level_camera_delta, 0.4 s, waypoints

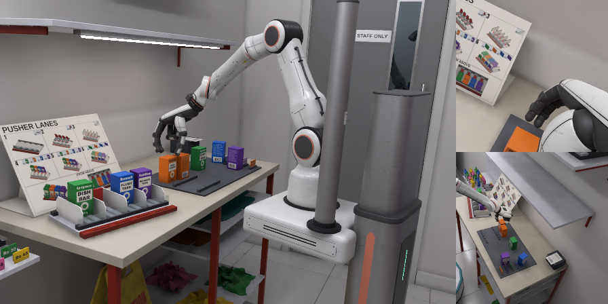R -215 374 1658, -10 98 -19, -88 0 47, 63, tips 21 24 177, 34 109 178, 9 109 178, -14 57 93, -31 56 84. Base. Camera 513, 1 22 98, 100 -5 0

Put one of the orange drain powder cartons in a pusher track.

R499541500501500500501t500500500m500500500r500500500l500500500
